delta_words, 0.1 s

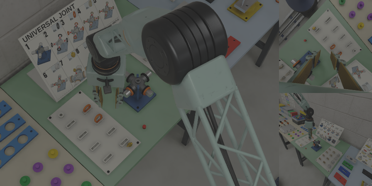R -70 1244 711, 0 100 1, -100 0 6, 48. Base. Camera 1359, 3 86 51, 100 -3 0

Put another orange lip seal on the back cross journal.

R left 34 down 11 near 3 ccw 21 B500500500
